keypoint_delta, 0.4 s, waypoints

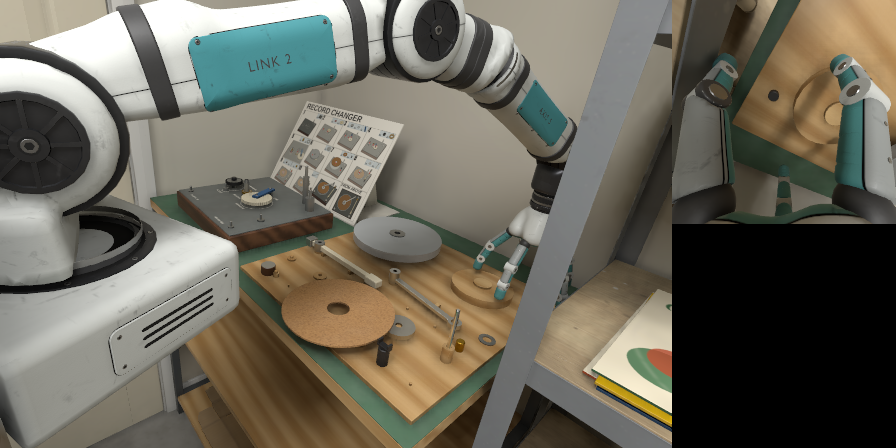R 401 383 656, 0 100 0, -36 0 93, 158, tips 0 -89 148, 83 -27 147, 52 71 147, -51 70 147, -83 -27 147. Base. Camera 436, 3 41 91, 100 -8 0

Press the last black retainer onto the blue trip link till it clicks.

R501500499497502508502499494t500507499i494502500m496495499r503495499l506502500 B500500500
